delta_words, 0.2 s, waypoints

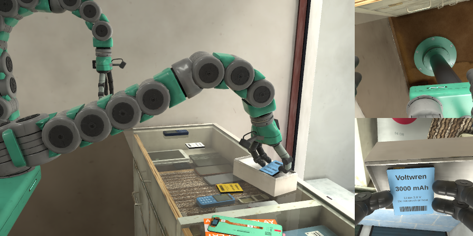R 273 353 877, 31 94 15, -49 2 87, 42, tips 0 -32 131, 12 28 131, -12 27 131. L -275 220 1272, 0 100 0, 1 0 -100, 126, tips 0 75 145, 12 -74 147, -12 -74 147. Camera 1361, 0 24 97, 100 -1 0

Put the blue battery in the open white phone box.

R down 4 ccw 1 close 19t500508497i500494498m500494498 L right 0
